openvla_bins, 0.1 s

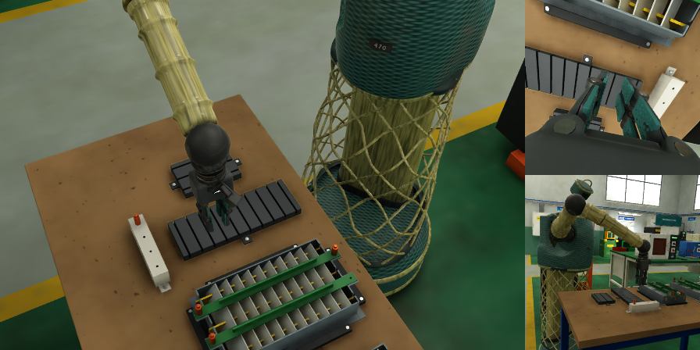R -107 93 1293, 0 65 76, -89 34 -29, 25. Base. Camera 1166, 0 -65 -76

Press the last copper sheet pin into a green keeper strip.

110 125 130 128 128 128 57 128 128 128
